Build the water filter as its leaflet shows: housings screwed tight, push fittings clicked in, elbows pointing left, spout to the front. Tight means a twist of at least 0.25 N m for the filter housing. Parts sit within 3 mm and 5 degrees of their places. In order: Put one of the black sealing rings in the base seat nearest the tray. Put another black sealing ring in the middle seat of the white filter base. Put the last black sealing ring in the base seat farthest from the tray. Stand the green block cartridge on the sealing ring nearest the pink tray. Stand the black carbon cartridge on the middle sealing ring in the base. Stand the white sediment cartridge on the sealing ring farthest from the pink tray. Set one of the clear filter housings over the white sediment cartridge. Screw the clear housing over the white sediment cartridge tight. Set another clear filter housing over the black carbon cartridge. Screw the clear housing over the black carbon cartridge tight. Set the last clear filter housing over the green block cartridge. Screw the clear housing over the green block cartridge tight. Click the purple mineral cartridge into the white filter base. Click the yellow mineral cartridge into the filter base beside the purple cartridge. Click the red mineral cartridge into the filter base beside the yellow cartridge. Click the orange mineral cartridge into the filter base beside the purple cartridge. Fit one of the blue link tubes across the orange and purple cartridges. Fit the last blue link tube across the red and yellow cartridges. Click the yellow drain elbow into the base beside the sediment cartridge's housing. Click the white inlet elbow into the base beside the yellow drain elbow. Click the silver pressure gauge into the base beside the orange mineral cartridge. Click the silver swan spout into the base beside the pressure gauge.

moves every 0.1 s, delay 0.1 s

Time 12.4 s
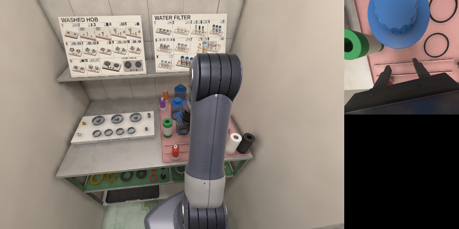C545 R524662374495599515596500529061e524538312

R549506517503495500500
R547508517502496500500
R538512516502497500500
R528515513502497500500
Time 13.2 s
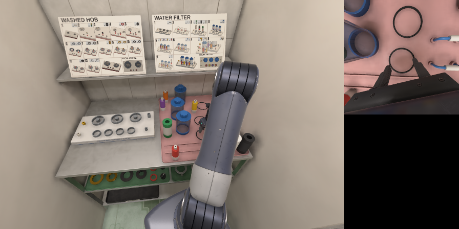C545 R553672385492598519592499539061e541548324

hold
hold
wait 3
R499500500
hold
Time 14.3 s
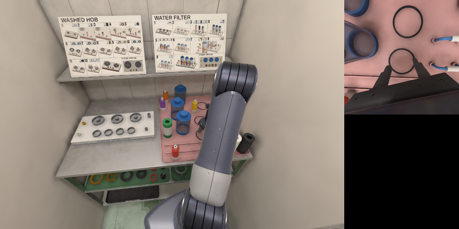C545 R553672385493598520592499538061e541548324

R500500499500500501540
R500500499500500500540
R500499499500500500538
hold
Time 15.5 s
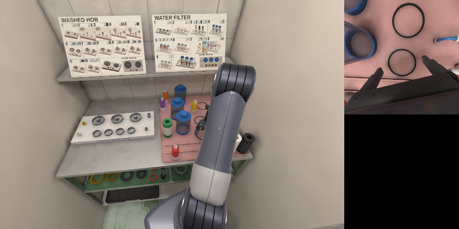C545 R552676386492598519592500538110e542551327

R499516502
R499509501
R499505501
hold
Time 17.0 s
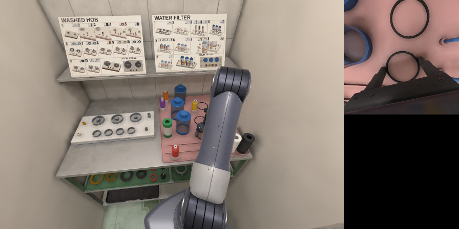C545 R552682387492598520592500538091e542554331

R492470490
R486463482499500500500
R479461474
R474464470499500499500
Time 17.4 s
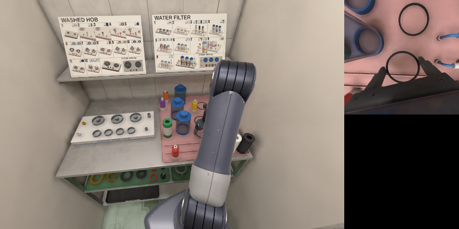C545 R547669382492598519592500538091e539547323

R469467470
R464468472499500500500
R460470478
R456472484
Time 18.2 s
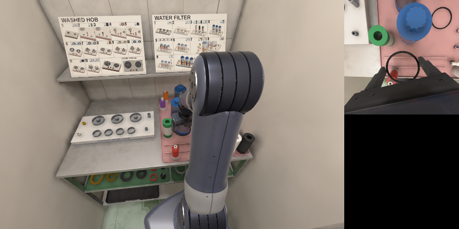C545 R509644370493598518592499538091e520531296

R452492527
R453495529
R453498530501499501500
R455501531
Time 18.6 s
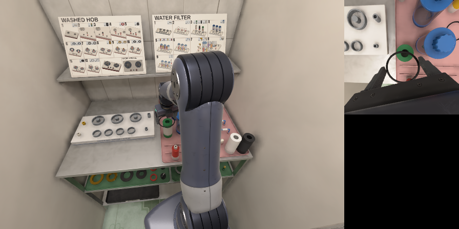C545 R491641381493598518592499538091e514534303

R455505532
R456509531
R456512530
R457514529501500501500
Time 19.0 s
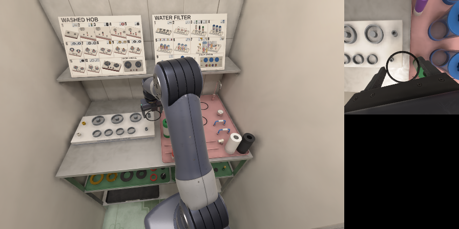C545 R471644394493598518592500539091e504542315

R458517528
R458520528
R459521528501500501500
R461523526
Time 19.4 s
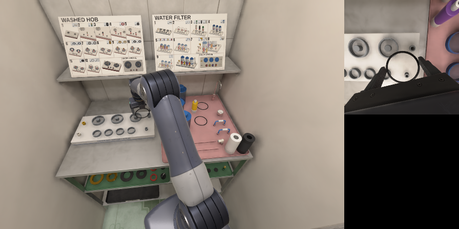C545 R450653409492598519592500539091e490560330

R469524521
R477523515
R487519509
R495514504
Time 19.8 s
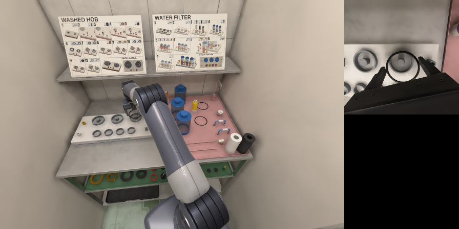C545 R439662416492598519592500539091e484572336

R500507501
R501502500501500500500
hold
hold
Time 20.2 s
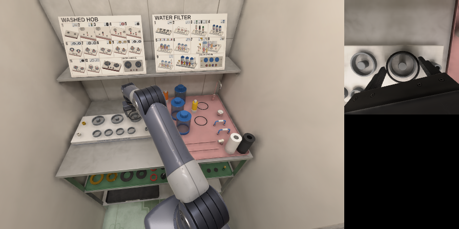C545 R439665417492598520592500539091e483575338

hold
hold
hold
R502499499
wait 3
R500505500
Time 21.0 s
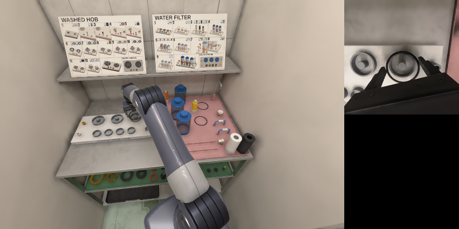C545 R439665416492598520592500539091e483575338

R499512500500500501500
R499514500
R500511500
R501509500
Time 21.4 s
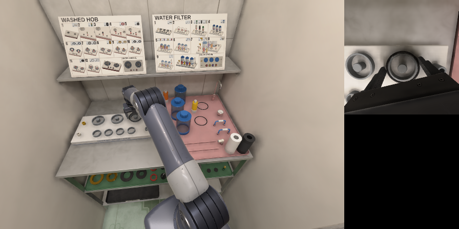C545 R438670417491598520592501539091e482577339

R501508499
hold
hold
hold
R501501500499500500514
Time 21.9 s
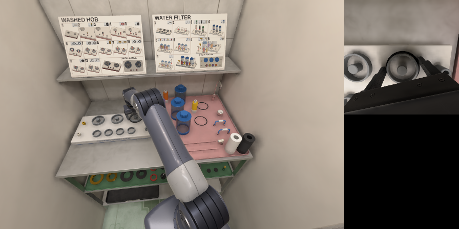C545 R438673417491598520592500539091e482579339

R501501500499500500513
hold
hold
hold
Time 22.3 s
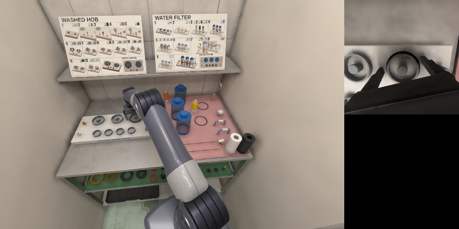C545 R438673417492598519592500539104e481579340

hold
R502492498
R503484496
R505476495501500501500
R509472495
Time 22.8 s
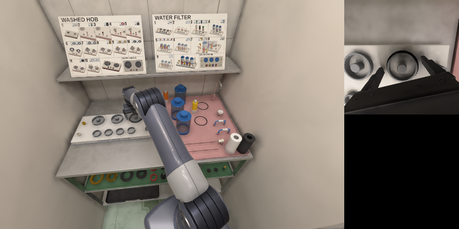C545 R439670416492598519592500539104e482577338

R520467494502501501500
R533465494502501501500
R542466494503500501500
R546470494503501501500
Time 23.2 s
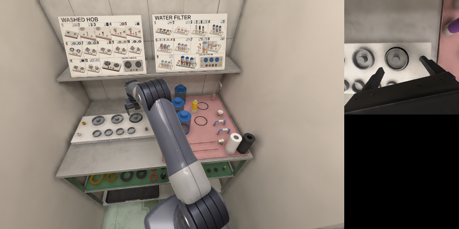C545 R447657414490597522593501538104e489564333

R549473494503501501500
R550476494503501501500
R552479495504501502500
R553482496504501502500
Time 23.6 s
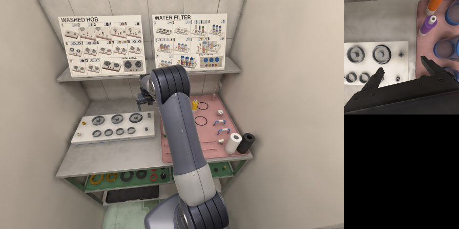C545 R468645411489596527593500537104e501550325

R554485498503501501500
R554488500503501501500
R555492504504500501500
R555494506504500501500
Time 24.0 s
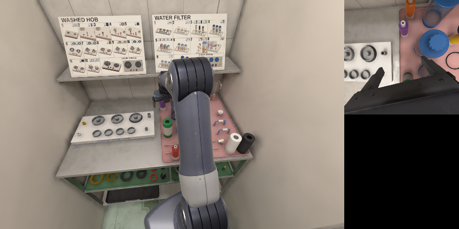C545 R494638411486593534593501536104e516542318

R554498509504500501500
R554501512504500501500
R553505514504499501500
R552508516504499501500
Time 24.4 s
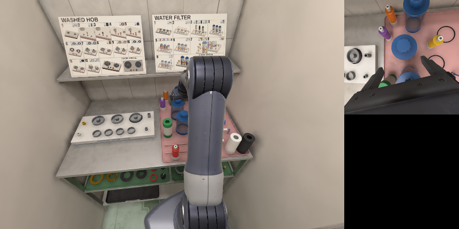C545 R515637414485591538593500536104e523542319

R551512517504499501500
R550514518504499502500
R548516518504500502500
R549517518504500501500
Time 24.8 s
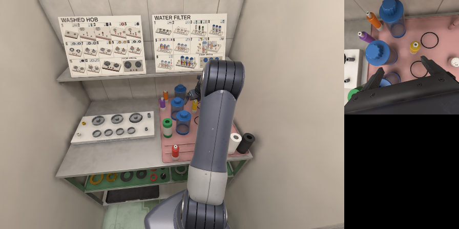C545 R538642422482588543592500538104e534548325

R548519519504499501500
R546520519504499501500
R543523521504499501500
R537526524504500501500
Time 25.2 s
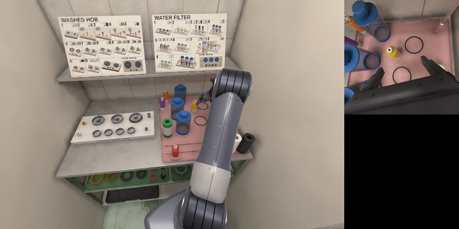C545 R559651430479585548592500539104e546559334

R522529529505501502500
R506530532505501502500
R494528530504501501500
R487523525504501501500
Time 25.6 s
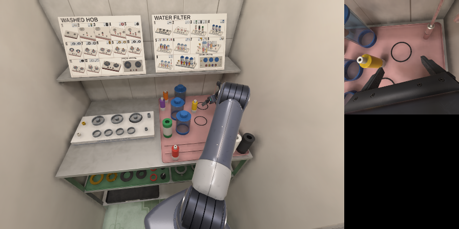C545 R570664443477582553592500539104e554576343

R488517518
R492511511
R496505504501501500500
hold
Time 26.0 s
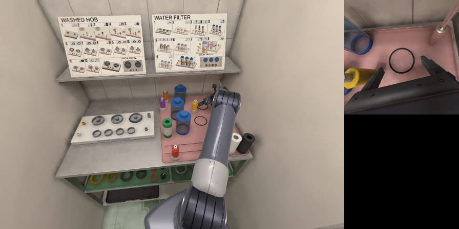C545 R566672451477580555592500539104e553587348

hold
hold
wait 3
R499499499
R498499499
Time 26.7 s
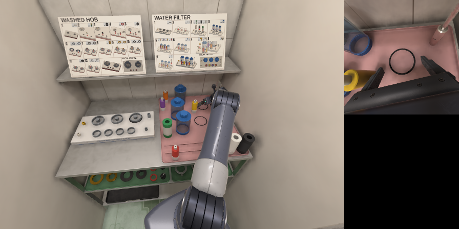C545 R566673452477579556593500538104e552587349

hold
hold
hold
R500499499500500500506
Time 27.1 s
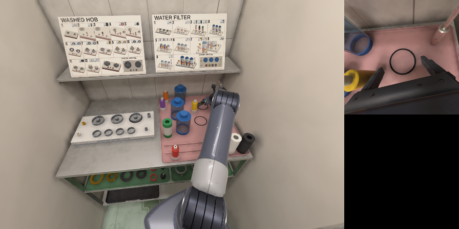C545 R565673452477579556593500538104e552587349

hold
hold
hold
R499503502
R496511507
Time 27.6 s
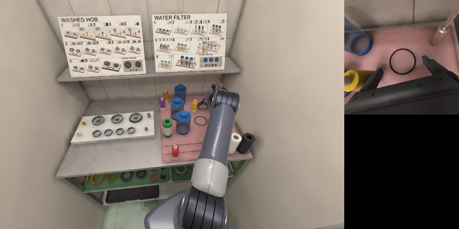C545 R565673452477580556593500538110e552587349

R494516511
R495516511
R497513509
R497509506
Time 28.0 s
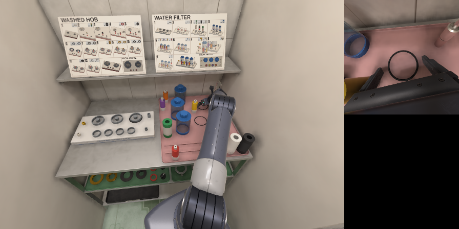C545 R563679456477580556592500538110e552595352

R498504503
R498502501
hold
hold
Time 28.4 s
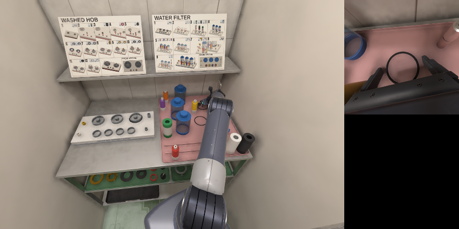C545 R563681458477579556593500538110e551598353

hold
R499502500500499500470
hold
R499502499500500500500
hold
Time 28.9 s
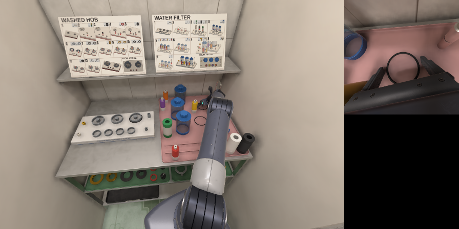C545 R563681458477579556592500538096e551599353

hold
hold
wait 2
R500492499
R501480498
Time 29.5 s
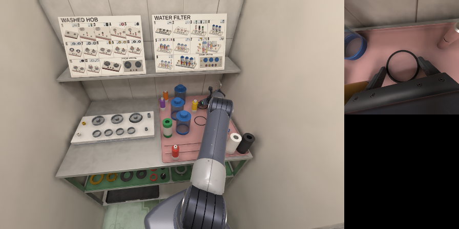C545 R563681458477579556592500538089e551599353

R507464494
R512454488501501501500
R512449483502501501500
R506449479502501501500
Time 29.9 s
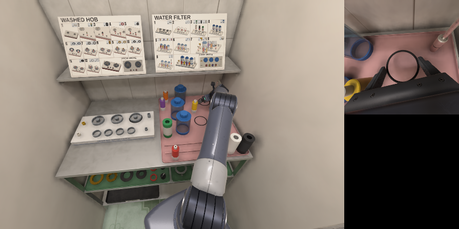C545 R566665455477579557593500537089e552583347

R492453477
R478457477501500501500
R465464478
R458471479501500500500
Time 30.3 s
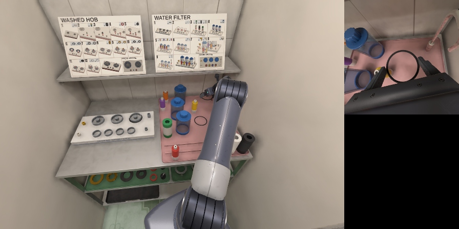C545 R562647446477577559593500537089e549568339

R453477481
R450480482500499500500
R449483484
R449484485
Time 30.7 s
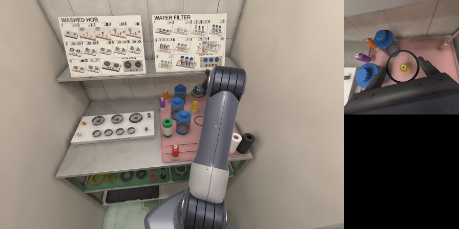C545 R543637438477576560593499537089e538553330

R449487486
R448490486500499500500
R447494486
R447497487
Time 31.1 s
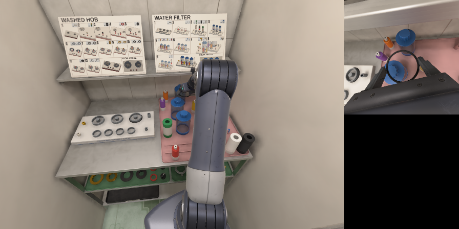C545 R517631432476577560593499538089e525545322

R446501488499499500500
R447504488
R448507488
R448509488499500500500
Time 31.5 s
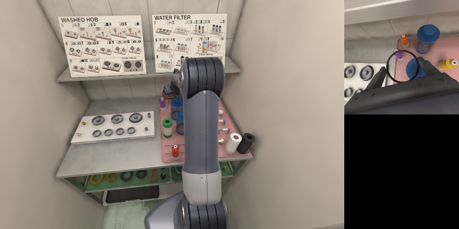C545 R493632427476577559592500538089e515544320

R448512489
R448513489
R448514489
R448513489499500500500
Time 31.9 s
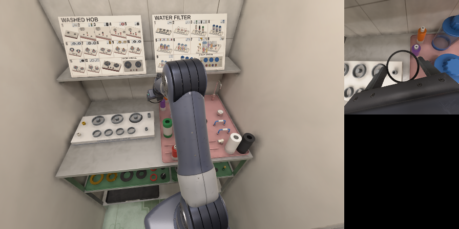C545 R473637423476578558592500538089e507545321

R449515489
R450515490
R450515491
R449515491
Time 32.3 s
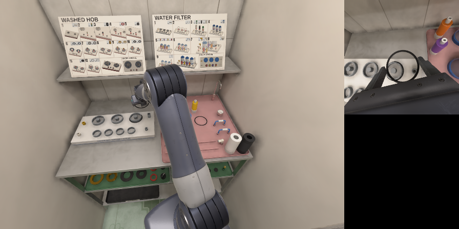C545 R447645418476579557593500538089e492552323

R449516491499499500500
R449516491
R451518492
R454519492
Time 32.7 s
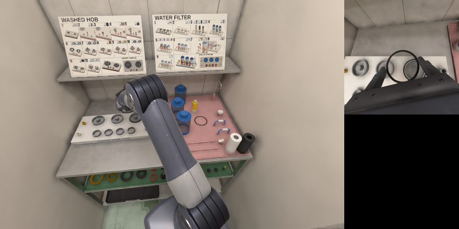C545 R424652415476579556592500539089e479562325

R461521493
R471520495
R483517497
R493513499
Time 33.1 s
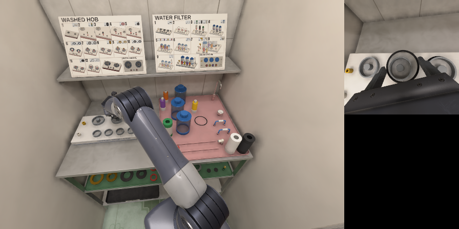C545 R410660413476579556592500539089e472570326

R499507500
hold
R501499499
hold
